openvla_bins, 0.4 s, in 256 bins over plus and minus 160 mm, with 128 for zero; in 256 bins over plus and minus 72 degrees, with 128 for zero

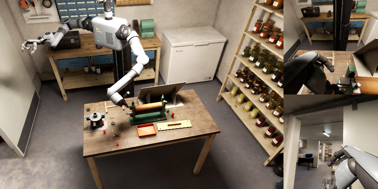R -909 -340 1473, -27 94 -21, -79 -34 -51, 23, tips 17 19 124, 26 73 125, 6 44 75, -13 40 66. L -129 87 1516, 48 55 68, 57 39 -72, 20, tips 17 -21 123, 26 -71 125, 6 -44 75, -13 -40 67. Base. Camera 1288, 1 -75 -66

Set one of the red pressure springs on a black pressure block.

128 128 128 128 128 128 60 128 128 128 128 128 128 128 128 128 128 128 128 112 146 128 108 113 93 55 128 128 128 128 128 128 128 128 128 128 128 128 128 128 128
